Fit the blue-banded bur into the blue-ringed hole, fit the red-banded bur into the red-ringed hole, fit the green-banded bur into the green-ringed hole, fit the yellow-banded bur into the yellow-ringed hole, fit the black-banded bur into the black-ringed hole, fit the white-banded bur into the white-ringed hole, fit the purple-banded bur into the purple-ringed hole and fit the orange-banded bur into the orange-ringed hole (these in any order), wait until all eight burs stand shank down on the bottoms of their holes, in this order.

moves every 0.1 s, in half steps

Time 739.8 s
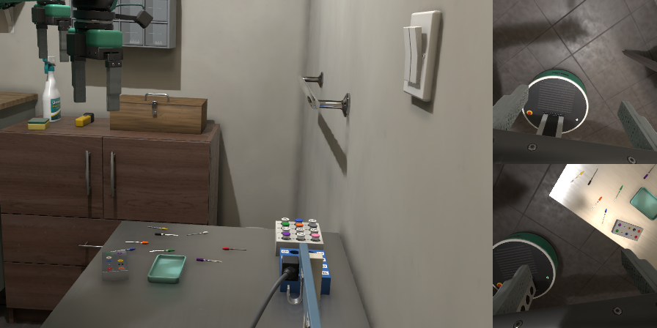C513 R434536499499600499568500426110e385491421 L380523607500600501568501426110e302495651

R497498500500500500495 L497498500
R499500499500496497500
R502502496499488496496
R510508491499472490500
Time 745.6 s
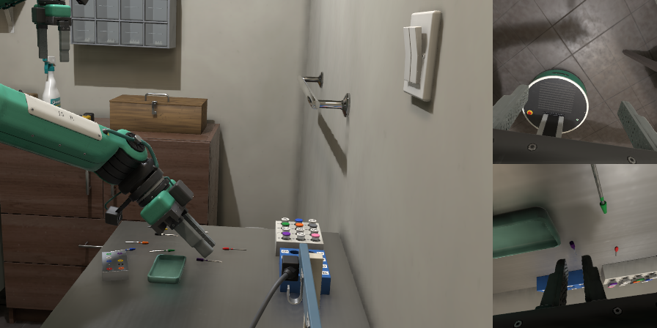C513 R487593476570571495507500600018e388515418 L380523608500600501568501426110e301495651

R499510501
R500510500
R499508501
R497506500
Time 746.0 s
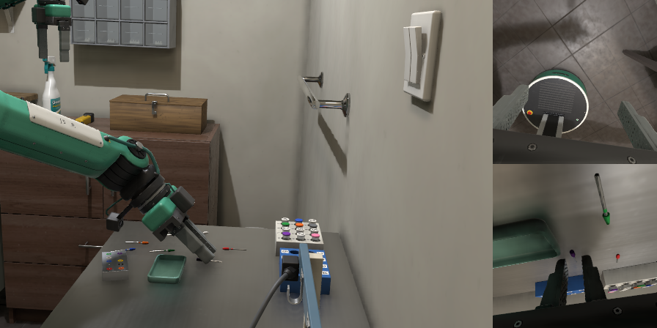C513 R488596476570571496506500600018e389518419 L380523607500600501568501426110e301495651

hold
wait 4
R497496500
hold
R497498500500500500482
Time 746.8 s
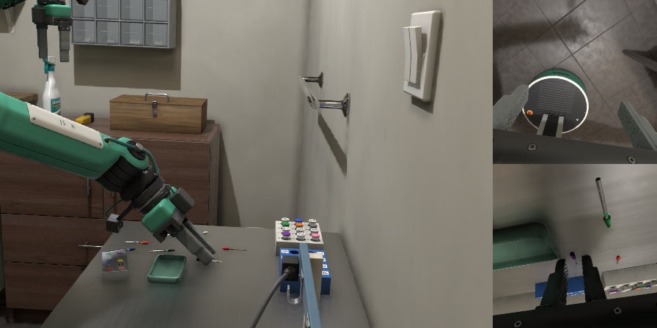C513 R488596476570571496506500600018e389518419 L380523608500600501568501426110e302495651

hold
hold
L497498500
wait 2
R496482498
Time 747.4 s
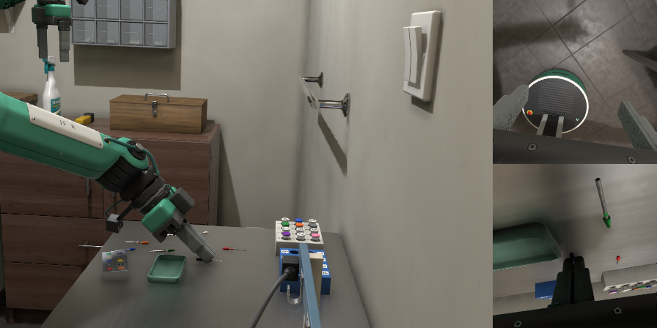C513 R488596476570571496506500600001e389518419 L380523607500600501568501426110e302495651

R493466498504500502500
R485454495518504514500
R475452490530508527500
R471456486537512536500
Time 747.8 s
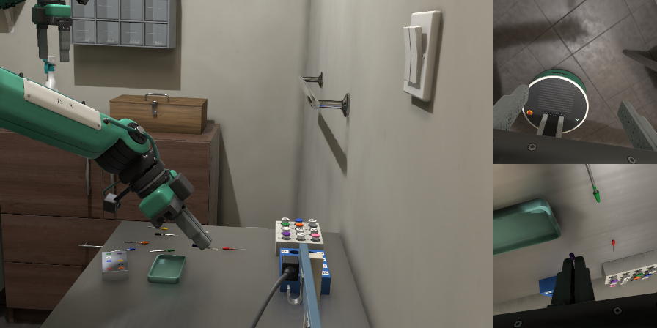C513 R485589475563577502509490599002e387506418 L380523607500600501568501426110e302495651

R468466485540514539500
R465472485538516543500
R461474484538516546500
R454478485538518552500
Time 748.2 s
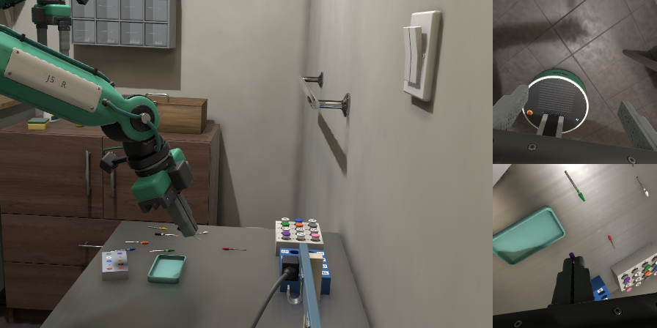C513 R478583472539590520527468591001e383496417 L380523607500600501568501426110e302495651

R446482484535520557500
R440488486533522561500
R440492486530522564500
R440498489526522568500
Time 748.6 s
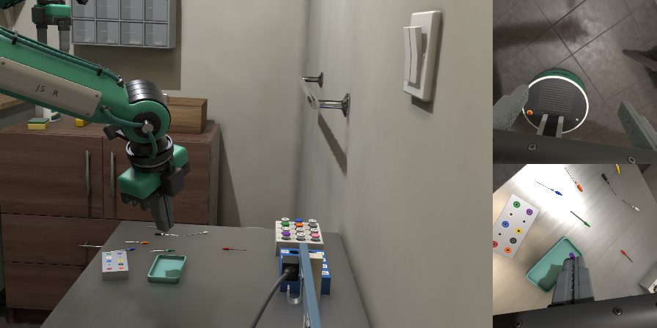C513 R469580469510592537552463577001e382499415 L380523607500600501568501426110e302495651

R440504489520520571500
R444508494514518567500
R448512495509516564500
R452518500505512551500
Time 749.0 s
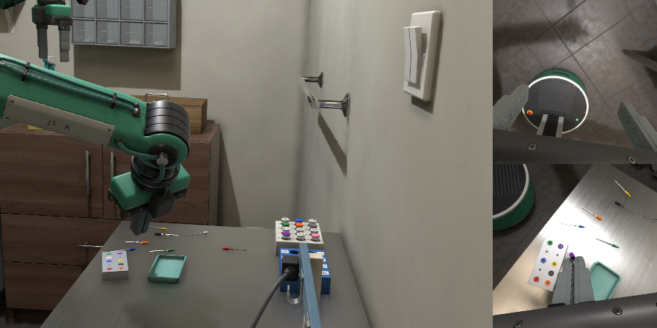C513 R457581467471580552577488563001e386510417 L380523607500600501568501426110e302495651

R460518506503508537500
R470516508502504520500
R481512506
R490506504
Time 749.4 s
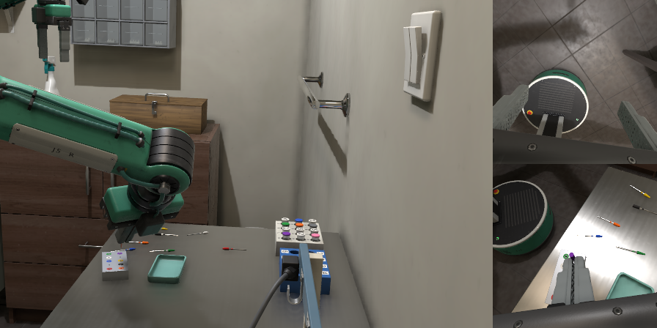C513 R451585469460573555581500559001e388514418 L380523607500600501568501426110e301495651

hold
R496500501
hold
hold
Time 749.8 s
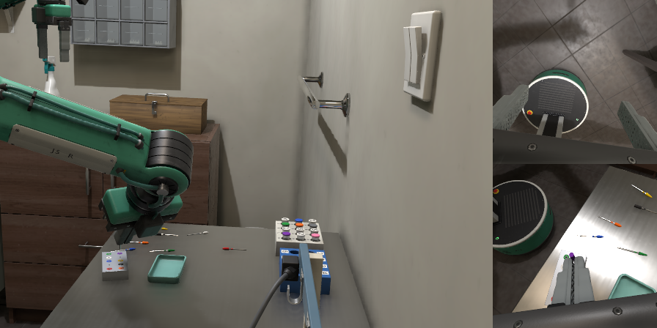C513 R451586469460573555580500559001e388514418 L380523607500600501568501426110e301495651

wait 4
R495500507
R494504511
R494506511
R495506507
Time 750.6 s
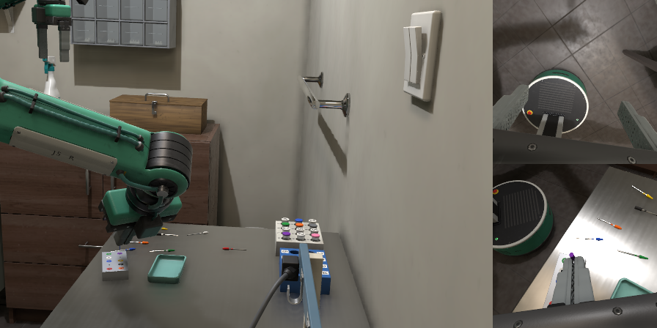C513 R451587471459573555580500559001e388515418 L380523607500600501568501426110e301495651

R496504504
R496502501
R496500498
R496500498
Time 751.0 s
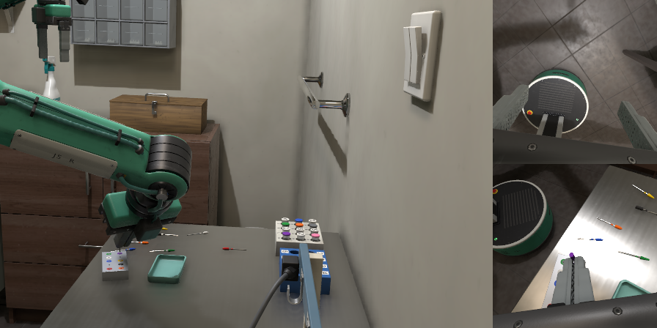C513 R450588471459573555580500559001e388515418 L380523607500600501568501426110e302495651

R497500500
R497500500
R497502500
hold
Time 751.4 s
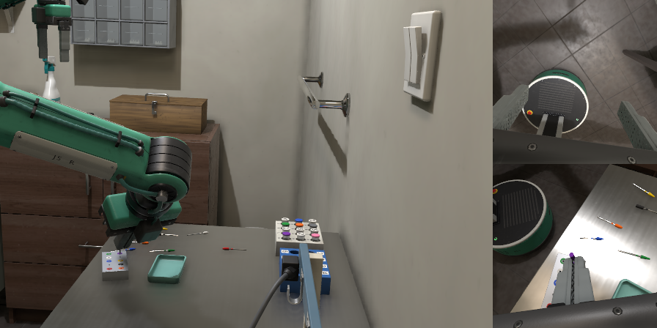C513 R450589471460573555580500559001e388516418 L380523607500600501568501426110e302495651

hold
R497498500
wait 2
R497502500
R497506500
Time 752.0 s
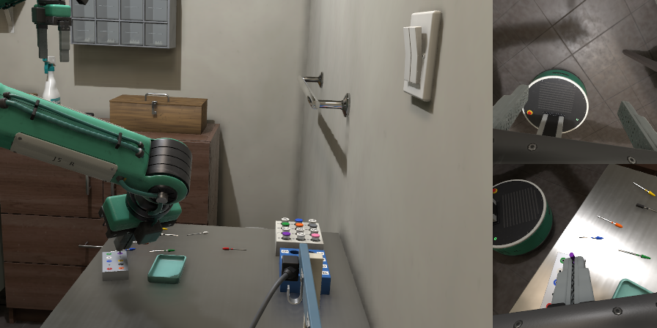C513 R450589471460573555580500559001e388516418 L380523607500600501568501426110e302495651

R496506501
R496506501
hold
R496502498
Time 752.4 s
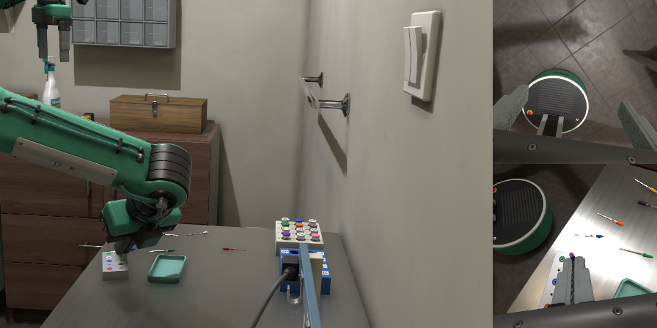C513 R450591471459573555580500559001e388517418 L380523607500600501568501426110e302495651

hold
R497498500500500500514
R497498500500500500508
hold
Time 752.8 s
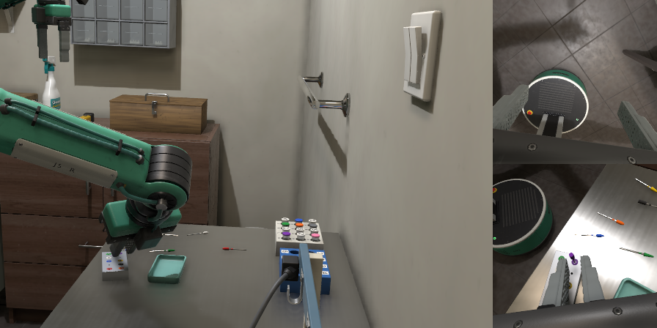C513 R450592471459573555580500559015e388518419 L380523607500600501568501426110e302495651

hold
R497494500
R502486493
R508476488499500501500
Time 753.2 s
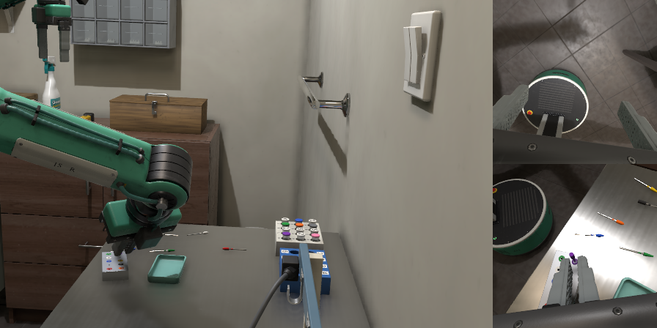C513 R451591471459573555580500559008e388517418 L380523607500600501568501426110e302495651

R512466484494506505500
R515460487487512512500
R513462491472524522500
R511472498458534534500
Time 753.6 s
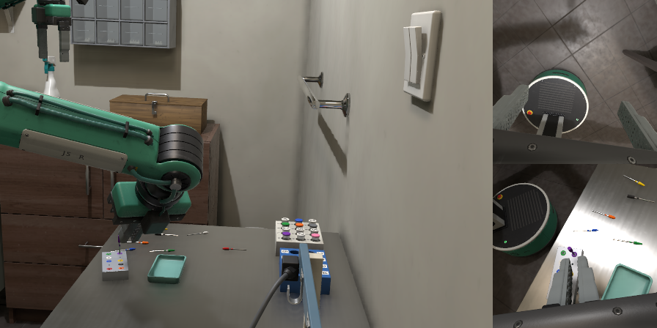C513 R454584468457575551585514551008e389520419 L380523607500600501568501426110e301495651

R510480505451540538500
R509484510451542535505
R509486513451540533500
R508490515453538528500
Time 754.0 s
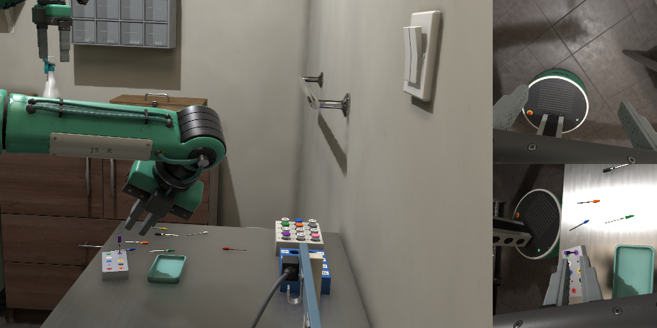C513 R457580469450578537586548514013e394530426 L380523607500600501568501426110e302495651

R507494517455536524500
R505496517456534520503e526520541
R506498519458534519500e527498540
R507498520456534517503e532480542
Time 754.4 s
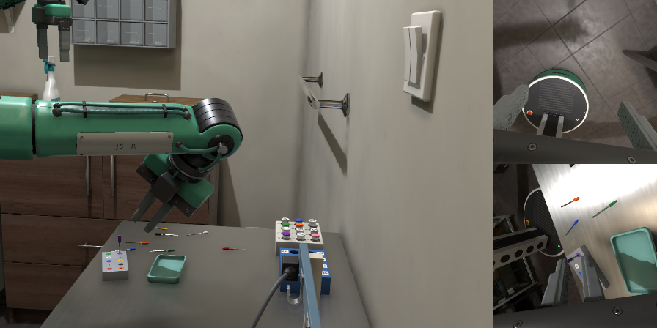C513 R459580473445580525576560475016e399533433 L380523607500600501568501426110e301495651

R507498520455534516500e530476543
R507500523451536514503e531476547
R507506523450538513500e532478552
R508508525446540511503e532478557
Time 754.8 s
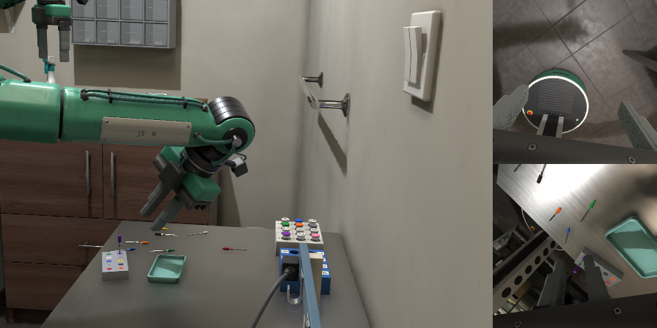C513 R461581477441580512558552437022e405528442 L380523607500600501568501426110e301495651

R507512526444542509500e529482560
R506514524442542506503e529486563
R503518521443540505500e529488565
R504520520448536501500e523496562
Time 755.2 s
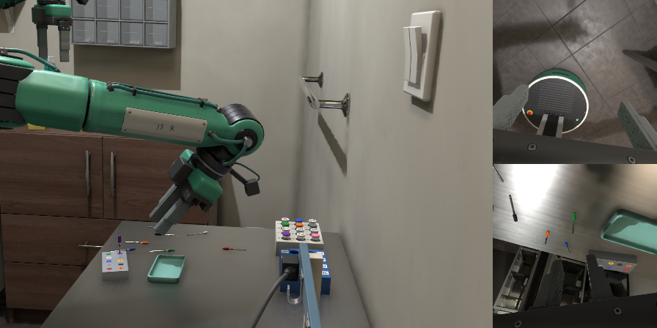C513 R463585482438578498531522408028e411524453 L380524607500600501568501426110e302495651

R503522516459528499500e518506554
R501524513470520500500
R498520507484512500500
R497516503494504500503
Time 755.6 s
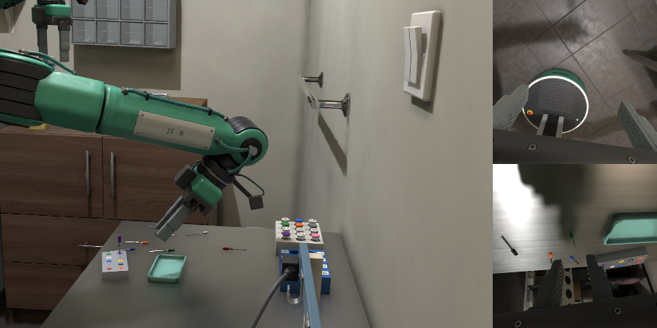C513 R465589485436576490517501401028e413525461 L380523607500600501568501426110e302494651

R497508500
hold
hold
hold
hold
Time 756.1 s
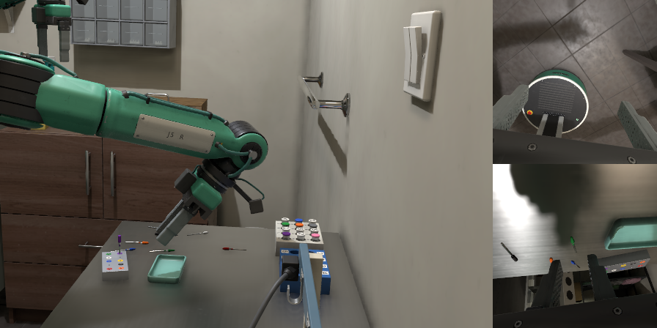C513 R465591485436577490516500401031e414526461 L380523607500600501568501426110e301494651

R496506498500500500487
R496514498500502500500
R496516498
R497512500
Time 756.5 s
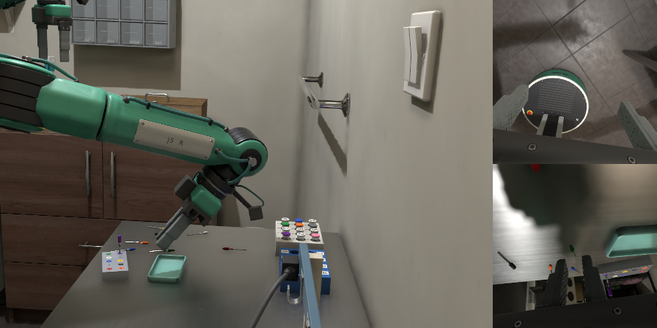C513 R465594485436576490515500401018e414527462 L380523607500600501568501426110e301494651

R497508500
R497506500
hold
R497500500
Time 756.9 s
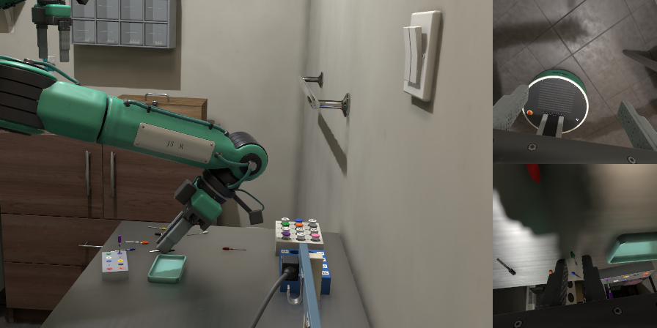C513 R465596485436576490515500401018e414528463 L380523607500600501568501426110e301494651

hold
hold
R494498500
R494500500
hold
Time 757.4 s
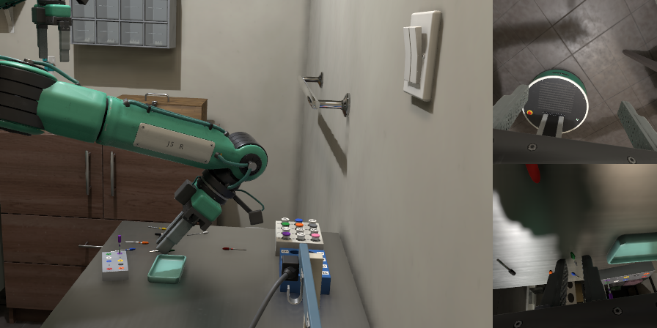C513 R465596485436576490515500401018e414528463 L380523607500600501568501426110e301494651

hold
R497498500
hold
hold
R496498501500502500482
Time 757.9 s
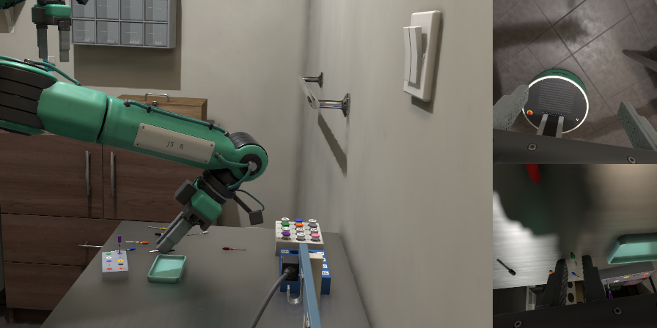C513 R465596485436576490515500401018e414529463 L380523607500600501568501426110e302494651

hold
hold
hold
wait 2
R496486498
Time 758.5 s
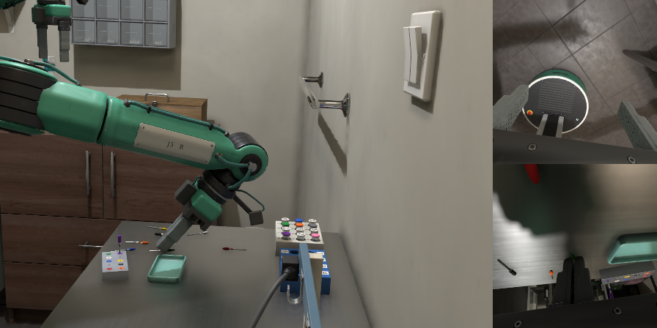C513 R465596485436576491514500401001e414529463 L380523607500600501568501426110e302494651

R493472495502498496500
R486458491512496487500
R478452485523496474500
R473452479532492464500
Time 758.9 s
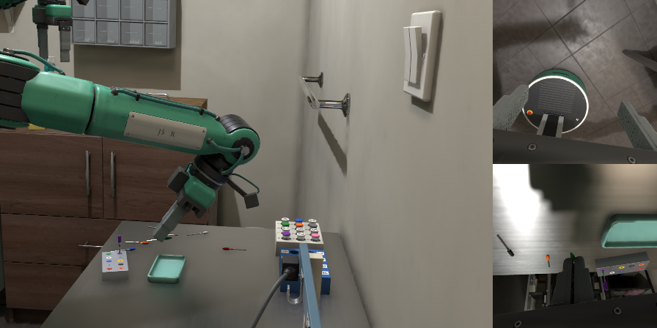C513 R463589483444582495517506402001e409524450 L380523608500600501568501426110e302494651

R469460477538490456500
R465468475540488451500
R462472472537486448500
R459476472534484445500
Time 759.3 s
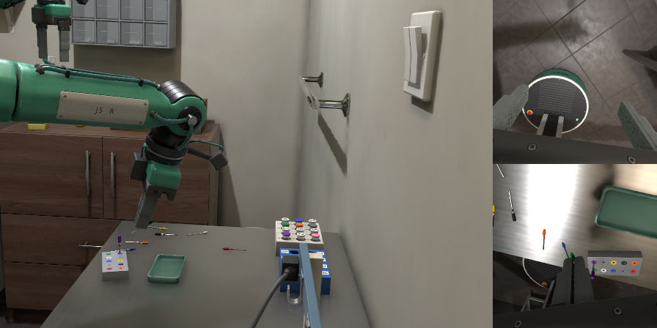C513 R457584478470594513529522407001e391518421 L380523607500600501568501426110e301494651

R459480472533484444500e384494397 Le504502496
R461486471532484442500
R463492474528484441500
R465498475523486439500
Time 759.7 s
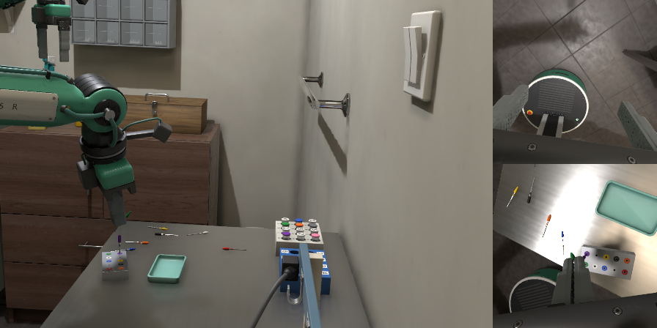C513 R448581472511593535551524418001e366517402 L380523607500600501568501426110e302495651

R467500478519486437500e381512448 Le504500496
R474504483516488440500e392520460
R481508488513490443500e411524472 Le503502497
R488514492510494454500e439522485
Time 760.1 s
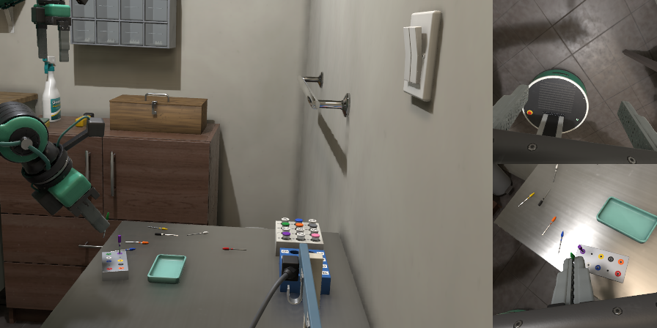C513 R443582469545576547566508425001e343521393 L380523607500600501568501426110e302495651

R493516498506496468500
R498516504504498483500
R501512504
R501506501
